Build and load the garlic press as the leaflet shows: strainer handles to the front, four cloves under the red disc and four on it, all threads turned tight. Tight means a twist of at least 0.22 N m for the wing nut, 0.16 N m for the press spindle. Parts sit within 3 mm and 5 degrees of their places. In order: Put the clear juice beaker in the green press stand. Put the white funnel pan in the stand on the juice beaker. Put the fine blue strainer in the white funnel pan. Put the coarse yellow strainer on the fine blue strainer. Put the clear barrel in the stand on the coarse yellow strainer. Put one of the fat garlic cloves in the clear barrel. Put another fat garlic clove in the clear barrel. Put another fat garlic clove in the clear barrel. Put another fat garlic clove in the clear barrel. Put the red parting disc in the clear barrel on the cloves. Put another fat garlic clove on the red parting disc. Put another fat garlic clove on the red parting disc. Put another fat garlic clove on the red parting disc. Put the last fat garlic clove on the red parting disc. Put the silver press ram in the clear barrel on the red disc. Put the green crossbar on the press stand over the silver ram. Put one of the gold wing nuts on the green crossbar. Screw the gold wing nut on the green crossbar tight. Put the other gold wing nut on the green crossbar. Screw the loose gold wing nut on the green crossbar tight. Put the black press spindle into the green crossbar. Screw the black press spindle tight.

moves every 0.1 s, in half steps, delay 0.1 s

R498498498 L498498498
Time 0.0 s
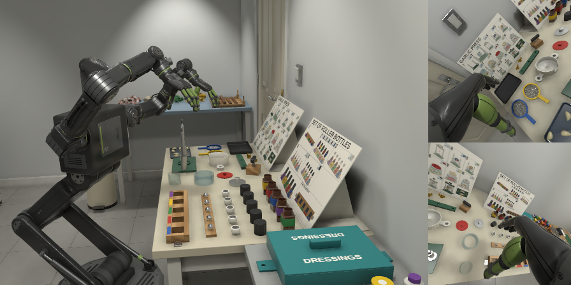C516 R473570617500600500595500470096t515488623i521606624m504606625r487607622l472604602e414542560 L489590733501600500405500531096t515512623i521394624m504394625r487393622l472396602e424596770

R498496498 L498494498
R498486498e502488502 L498486498e500490500
R498474500e502474502 L498474498e500478500
R498462498e502462502 L498462498e500466500
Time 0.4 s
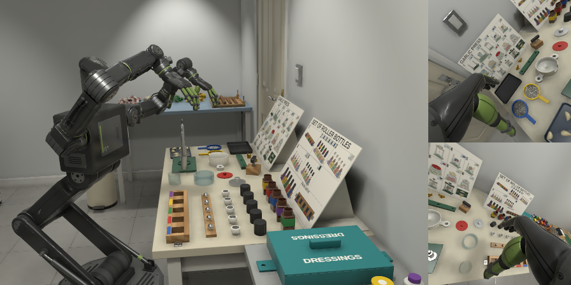C516 R473568617500600500595500470096t515488623i521606624m504606625r487607622l472604602e414541560 L489588733500600500405500531096t515512623i521394624m504394625r487393622l472396602e424595770

R498454498e499456504 L498452500e500456500
R498446498e499454506 L498446500e500450500
R498450498e499456506 L498448498e500452500
R498458498e502460502 L498456498e500460500
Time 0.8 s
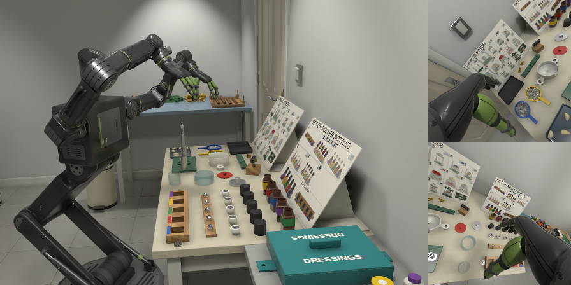C516 R473558617500600500595500470096t515488623i521606624m504606625r487607622l472604602e414532560 L489578733500600500405500531096t515512623i521394624m504394625r487393622l472396602e424585770

R498460498e502460502 L498458498e500464500
R498458498e502460502 L498458498e500462500
R498458498e502458502 L498456498e500460500
R496458499e502458502 L498456498e500460500
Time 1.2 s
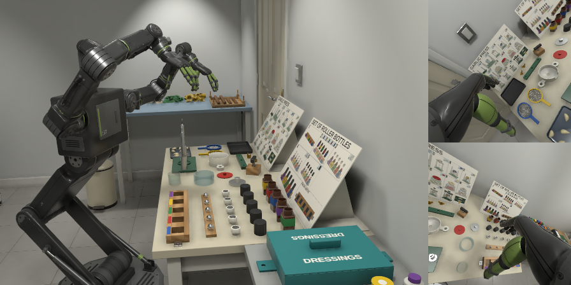C516 R473549617500600500595500470096t515488623i521606624m504606625r487607622l472604602e414523560 L489569733500600500405500531096t515512623i521394624m504394625r487393622l472396602e425576770

R496458499e502458502 L498456500e500462500
R498458498e502458502 L498458500e500462500
R498456498e502456502 L498456498e500460500
R498454498e500456502 L498454498e500458500
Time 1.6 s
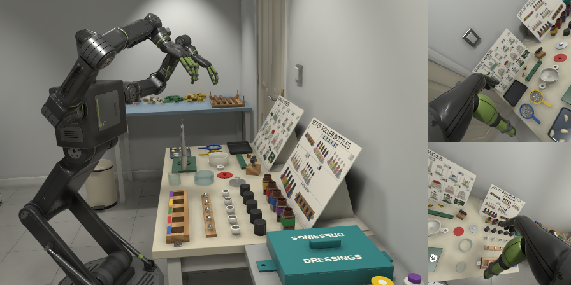C516 R473540617500600500595500470096t515488623i521606624m504606625r487607622l472604602e414514560 L489560733500600500405500531096t515512623i521394624m504394625r487393622l472396602e425567770

R496456497e500458502 L496454497e500460500
R496458497e502460502 L496458497e500462500
R496462499e502460500 L496462499e500466500
R496472499e502462498 L498470500e498474500
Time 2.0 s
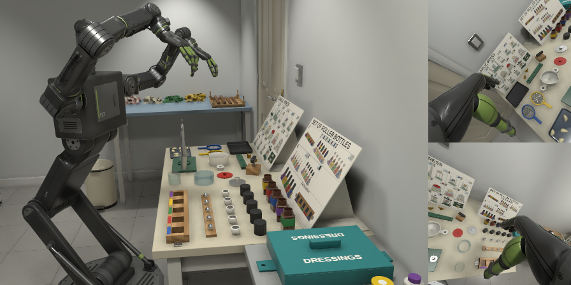C516 R473531617500600500595500470096t515488623i521606624m504606625r487607622l472604602e414505560 L489551733500600500405500531096t515512623i521394624m504394625r487393622l472396602e425558770

R496484497e502478500 L498482500
R498494498 L496494497
hold
hold
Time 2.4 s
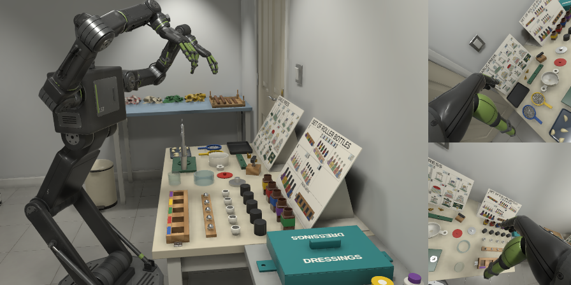C516 R474529617500600500595500470096t515488623i521606624m504606625r487607622l472604602e414500560 L489548733500600500405500531096t515512623i521394624m504394625r487393622l472396602e424554770

hold
hold
R484506473
R472516447
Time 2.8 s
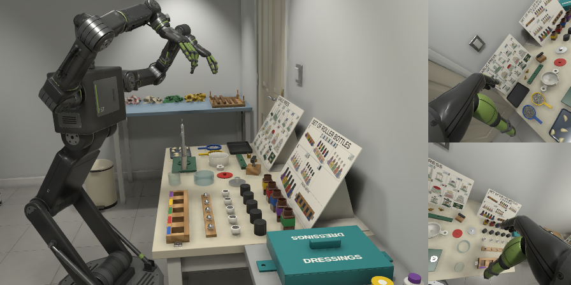C516 R473529617500600500595500470096t515488623i521606624m504606625r487607622l472604602e414500560 L489548733500600500405500531096t515512623i521394624m504394625r487393622l472396602e424554770

R458524419
R449532399
R446536391
R446536391
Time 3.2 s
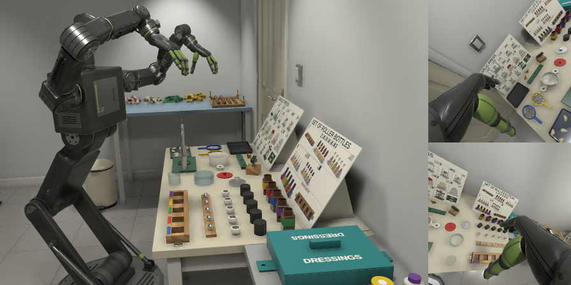C516 R464536599501600501595499470096t515488623i521606624m504606625r487607622l472604602e406505544 L489548733500600500405500531096t515512623i521394624m504394625r487393622l472396602e424554770

R444536392e422550417
R444536392e412554426
R444538392e407562433
R444538390e406570443
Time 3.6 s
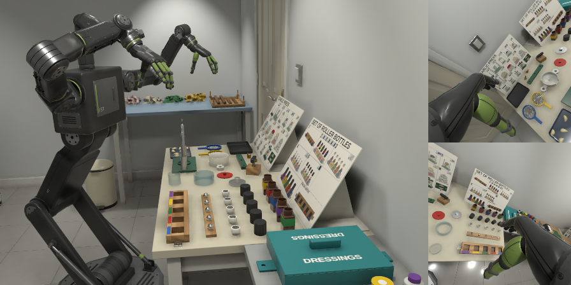C516 R453544575501600500595499469096t515488623i521606624m504606625r487607622l472604602e389517525 L489548733500600500405500531096t515512623i521394624m504394625r487393622l472396602e424554770

R444536388e400572454
R444538388e396574466
R444538390
R444538390
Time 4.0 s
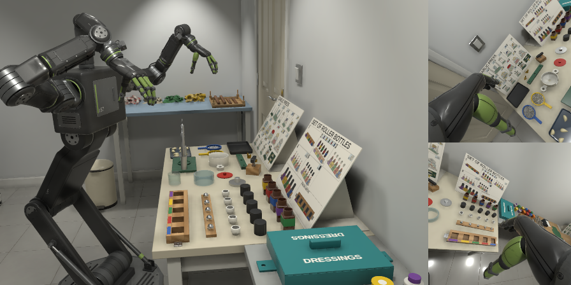C516 R441553551501600500595500469096t515488623i521606624m504606625r487607622l472604602e367533514 L489548733500600500405500531096t515512623i521394624m504394625r487393622l472396602e424554770

R446538391
R446538393
R449540397
R453544408
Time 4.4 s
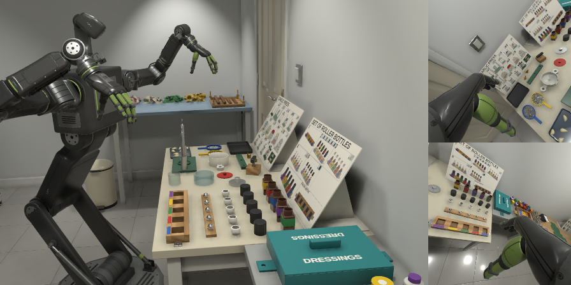C516 R429562528501600500595499469096t515488623i521606624m504606625r487607622l472604602e345548514 L489548733500600500405500531096t515512623i521394624m504394625r487393622l472396602e424554770

R469548441
R486544474e470524514
R497526493e491514505
hold
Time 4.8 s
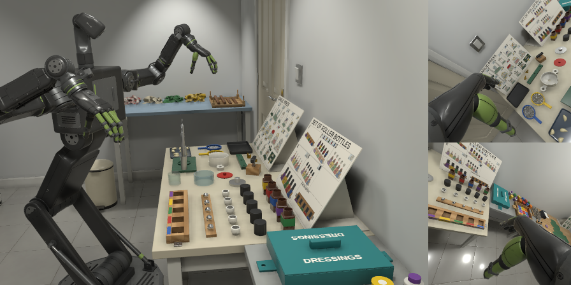C516 R423572517501600500595500469096t515488623i521606624m504606625r487607622l472604602e333556518 L489548733501600500405500531096t515512623i521394624m504394625r487393622l472396602e424554770

R502500502
hold
hold
Lr500502500
Li501500500m501500500r500520501l501508504
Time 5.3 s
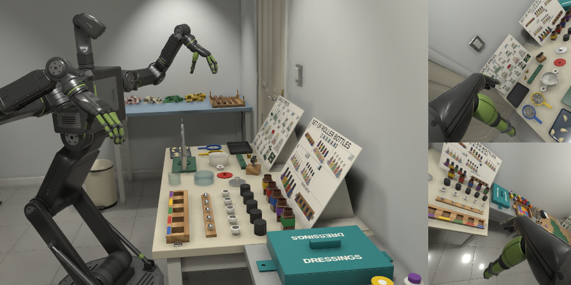C516 R424572517501600500595499469096t515488623i521606624m504606625r487607622l472604602e333556518 L489548733500600500405500531096t515512623i521394624m504394625r487393622l472396602e424554770

Li502500500m502500500r501551487l503537506
Li502500500r502562458l507561486
Lr502542447l506553460
Lr502516462l505527456
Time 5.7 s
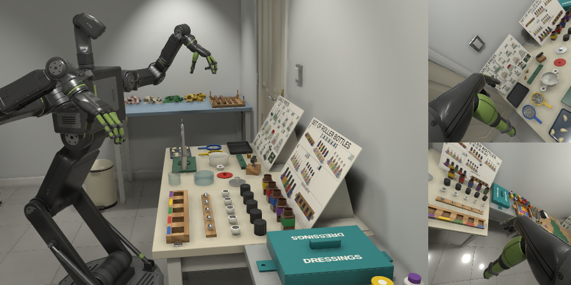C516 R424572517500600500595499469096t515488623i521606624m504606625r487607622l472604602e333556518 L489548733500600500405500531096t515512623i523395624m506394625r489455595l476448600e424554770

Lr501502486l501504474
Lr500500498l500500491
Lr500500498 B499500501
Ll500500498 B492500505
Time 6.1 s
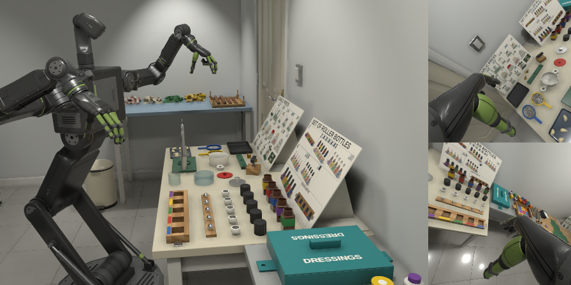C516 R424572517500600500595499469096t515488623i521606624m504606625r487607622l472604602e333556518 L489548733500600500405500531096t515512623i523394624m506394625r490460570l479461563e424554770

Lr500500498l500500498 B479499513
Lr500500498 B465498521
Ll500500498 B455498527
Lr500499499 B450498530
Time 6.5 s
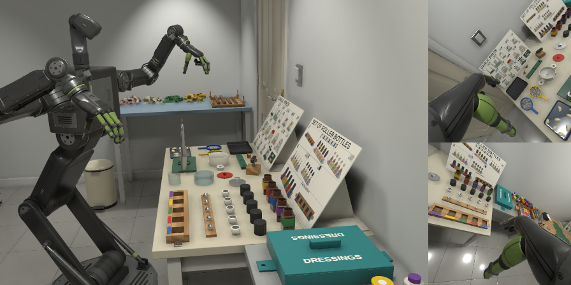C516 R420572522500600500596500474096t515488623i521606624m504606625r487607622l472604602e330557519 L476548741500600500403500526096t515512623i523394624m506394625r490461567l479461561e412555774

B451497529
B458497525
R511504494502500502500 B469498518
B484499510
